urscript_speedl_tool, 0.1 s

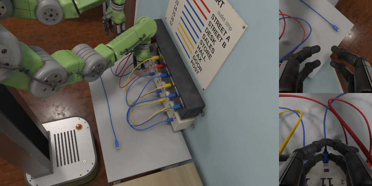R 78 808 674, 0 100 0, -28 0 96, 0, tips 19 -3 146, 18 6 147, -18 11 145, -18 -12 145. L -65 738 827, -14 99 -4, -77 -8 63, 22, tips 19 19 146, 18 -19 147, -18 -18 147, -18 19 147. Base. Camera 925, 8 84 54, 100 -10 0

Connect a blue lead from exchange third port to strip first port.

speedl(in_tool([-0.027, 0.012, 0.000, 0.00, 0.00, 0.00]), a=5) # right
rq_move(255) # right
set_thumb([0.000, 0.000, 0.000]) # right
set_index([0.000, 0.000, 0.000]) # right
set_middle([0.000, 0.000, 0.000]) # right
set_ring([0.000, 0.000, 0.000]) # right
speedl(in_tool([0.000, 0.000, 0.000, 0.00, 0.00, 0.00]), a=5) # left
rq_move(212) # left
set_thumb([0.000, 0.000, 0.000]) # left
set_index([0.000, 0.000, 0.000]) # left
set_middle([0.000, 0.000, 0.000]) # left
set_ring([0.000, 0.000, 0.000]) # left
set_base([0.000, 0.000, 0.00])
